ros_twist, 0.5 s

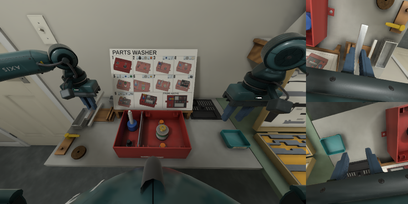R 339 -270 203, 1 -1 -100, 2 100 -1, 37. L 430 264 163, 1 0 -100, 1 100 0, 11. Base. Head 0 42. Camera 113 0 476, 74 0 -67, 0 -100 0

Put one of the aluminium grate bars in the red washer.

right_twist: {linear: {x: 0.000, y: 0.000, z: 0.000}, angular: {x: 0.00, y: 0.00, z: 0.00}}
right_gripper: {position: 0.037}
left_twist: {linear: {x: -0.108, y: -0.193, z: 0.076}, angular: {x: 0.00, y: 0.00, z: 0.00}}
left_gripper: {position: 0.000}
cmd_vel: {linear: {x: 0.000, y: 0.000}, angular: {z: 0.000}}
head: {pan: 0.00, tilt: 0.00}
